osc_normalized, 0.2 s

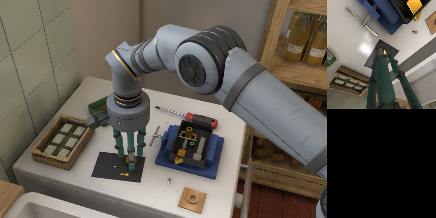R 619 -319 31, -1 0 -100, -100 9 1, 44. Camera 395 221 714, 19 -73 -66, -96 -28 4

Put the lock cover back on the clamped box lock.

[0.005, 0.001, -0.057, 0.000, 0.000, 0.000, 0.32]
